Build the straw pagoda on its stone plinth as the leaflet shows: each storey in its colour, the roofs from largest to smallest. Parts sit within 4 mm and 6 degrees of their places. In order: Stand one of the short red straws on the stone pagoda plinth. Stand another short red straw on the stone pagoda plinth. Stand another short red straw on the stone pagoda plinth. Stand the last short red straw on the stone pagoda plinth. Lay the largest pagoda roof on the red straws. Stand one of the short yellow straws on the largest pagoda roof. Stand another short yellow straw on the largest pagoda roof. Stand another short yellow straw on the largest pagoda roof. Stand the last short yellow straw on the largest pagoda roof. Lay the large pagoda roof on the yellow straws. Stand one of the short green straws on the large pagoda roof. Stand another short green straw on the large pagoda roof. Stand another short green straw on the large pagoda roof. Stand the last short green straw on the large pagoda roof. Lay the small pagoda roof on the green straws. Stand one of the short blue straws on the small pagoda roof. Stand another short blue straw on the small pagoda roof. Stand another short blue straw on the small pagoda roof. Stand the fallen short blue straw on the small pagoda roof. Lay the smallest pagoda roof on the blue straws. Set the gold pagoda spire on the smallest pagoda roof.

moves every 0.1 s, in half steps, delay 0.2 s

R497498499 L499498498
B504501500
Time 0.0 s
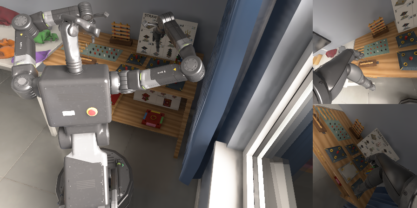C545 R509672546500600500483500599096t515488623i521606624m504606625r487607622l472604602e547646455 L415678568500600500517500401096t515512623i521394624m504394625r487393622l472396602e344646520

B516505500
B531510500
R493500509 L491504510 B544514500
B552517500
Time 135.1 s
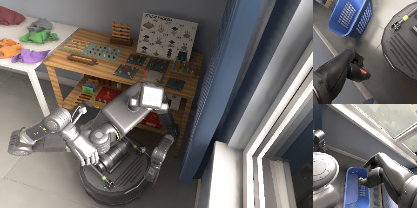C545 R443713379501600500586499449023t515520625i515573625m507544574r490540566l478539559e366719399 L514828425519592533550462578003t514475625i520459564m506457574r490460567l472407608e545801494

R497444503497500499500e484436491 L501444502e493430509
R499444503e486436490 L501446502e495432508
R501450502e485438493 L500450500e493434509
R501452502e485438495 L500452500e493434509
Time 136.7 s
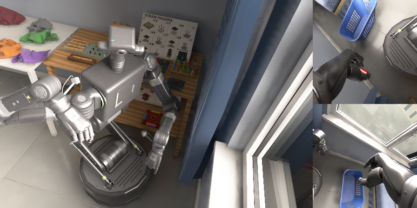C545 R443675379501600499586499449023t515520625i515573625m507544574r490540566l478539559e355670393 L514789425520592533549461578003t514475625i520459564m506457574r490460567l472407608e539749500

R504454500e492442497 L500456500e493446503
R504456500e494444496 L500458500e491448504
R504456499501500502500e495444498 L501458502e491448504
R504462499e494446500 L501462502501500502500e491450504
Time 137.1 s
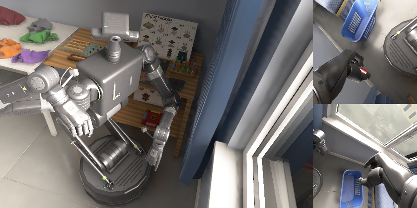C545 R443666379501600499586499449023t515520625i515573625m507544574r490540566l478539559e354658392 L514781425520592533549461578003t514475625i520459564m506457574r490460567l472407608e537738501

R506468500e493452503 L501470502e491452504
R506478500e493464505 L502480499e491464504
Re497482503 L501490502
L501498502
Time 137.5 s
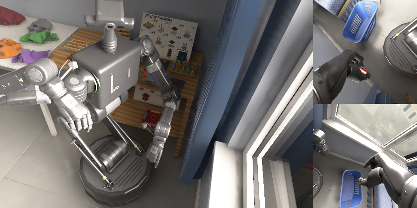C545 R443659379500600500586500449023t515520625i515573625m507544574r490540566l478539559e353646392 L514774426520592533549461578003t514475625i520459564m506457574r490460567l472407608e536727502

hold
hold
hold
L500478511500494500500
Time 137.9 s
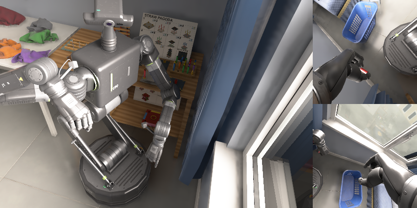C545 R443659379500600500586500449023t515520625i515573625m507544574r490540566l478539559e352644392 L514774426519592534550461578003t514475625i520459564m506457574r490460567l472407608e535726502

L497458520500488500500
L496442529500484500500
L500434534499480498500
L504428539499478498500
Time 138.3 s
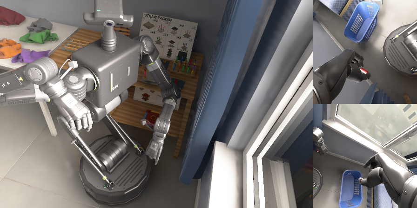C545 R443659379500600500586500449023t515520625i515573625m507544574r490540566l478539559e352644392 L513768428518592534545461580003t514475625i520459564m506457574r490460567l472407608e535725504

L509422546499476498500
L515420550500476500500
L522420554500476500500e532478528
L532420556499474498500e559454531
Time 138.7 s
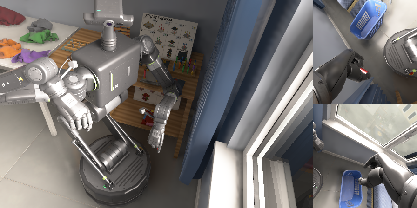C545 R443659379500600500586500449023t515520625i515573625m507544574r490540566l478539559e352644392 L514753437513593536531462587003t514475625i520459564m506457574r490460567l472407608e538725509

L539422558499474498500e578430537
L544426560500474500500e582414546
L548430559500474500500e574404555
L551438556500474500500e555412561
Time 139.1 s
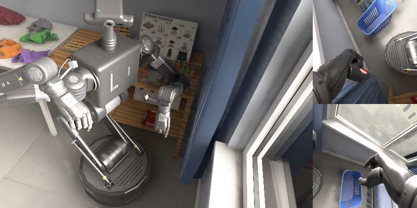C545 R443659379500600500586500449023t515520625i515573625m507544574r490540566l478539559e352644392 L520737449508593536514463592003t514475625i520459564m506457574r490460567l472407608e549716517

L554442552500476500500e534432562
L553450549500478500500
L551456545501480497500
L545464539501484497500
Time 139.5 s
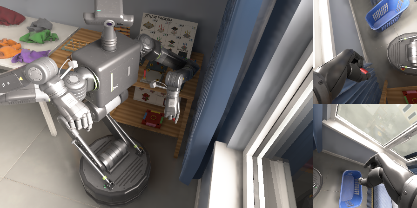C545 R443659379500600500586500449023t515520625i515573625m507544574r490540566l478539559e352644392 L530724461502593536497464593003t514475625i520459564m506457574r490460567l472407608e560699530

L540470532500486500500
L524484519500492500500
L511494507
hold
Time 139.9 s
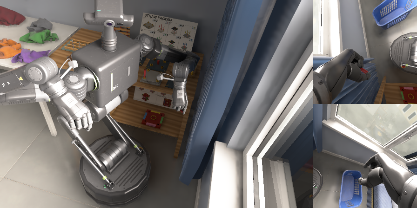C545 R443659379500600500586500449023t515520625i515573625m507544574r490540566l478539559e352644392 L538717468498593536486464592003t514475625i520459564m506457574r490460567l472407608e562692540

hold
hold
hold
L504500499
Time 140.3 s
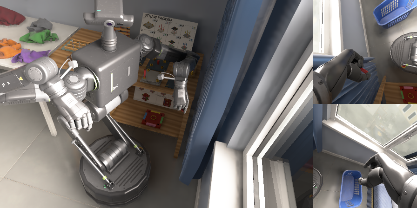C545 R443659379500600500586500449023t515520625i515573625m507544574r490540566l478539559e352644392 L538717469499593537486464592003t514475625i520459564m506457574r490460567l472407608e562691542

hold
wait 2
B500500503
B499500511
B498501523
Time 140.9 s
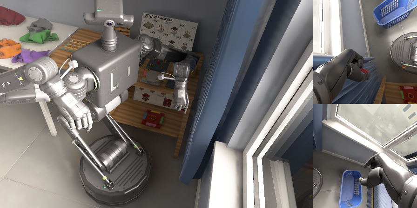C545 R443659379500600500586500449023t515520625i515573625m507544574r490540566l478539559e352644392 L538717468499593537486464592003t514475625i520459564m506457574r490460567l472407608e562691541

B496501535
B495501546
B494501557
B493501564
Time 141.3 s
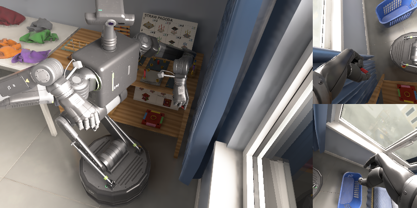C545 R450659380500600500590500456023t515520625i515573625m507544574r490540566l478539559e357644387 L538717476496593536479464591003t514475625i520459564m506457574r490460567l472407608e557691548

B492501571
B492501576
B492501579
B492501579
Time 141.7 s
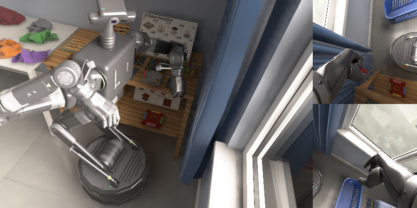C545 R467659384500600500597500474023t515520625i515573625m507544574r490540566l478539559e373644374 L534717495489593535461464585003t514475625i520459564m506457574r490460567l472407608e540691569

B492501578
B492501575
B492501572
B493501564
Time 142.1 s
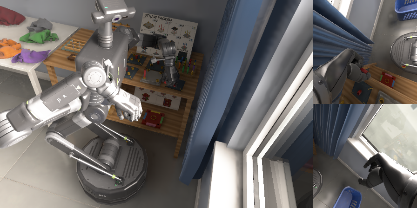C545 R486659392500600500600500497023t515520625i515573625m507544574r490540566l478539559e396644361 L526717516481593531443464574003t514475625i520459564m506457574r490460567l472407608e514691589

B495501556
B496501546
B497501535
B497501523
